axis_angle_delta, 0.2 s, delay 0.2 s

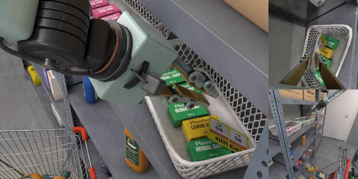R 1015 -145 839, 76 -7 -65, -65 6 -76, 15. Camera 667 -500 1308, 35 63 -69, 88 -48 0

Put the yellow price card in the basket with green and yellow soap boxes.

position: -1.3 0.6 1.0; rotation: 0.32 0.93 0.21 0.6; gripper: 1.5
